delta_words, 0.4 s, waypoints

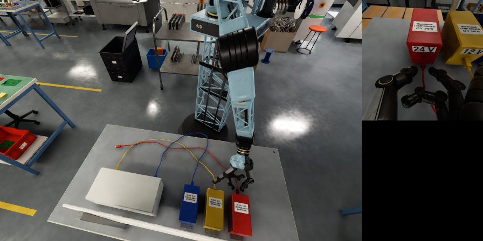R 289 857 233, -15 66 -74, -98 0 19, 26, tips 0 -24 176, 30 127 155, 0 25 179, -30 -25 119. Base. Camera 1712, -1 78 63, 100 2 0

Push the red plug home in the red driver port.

R right 0 tipaway 0 close 25t500511499i500501499m500486499r500500500 B500500500
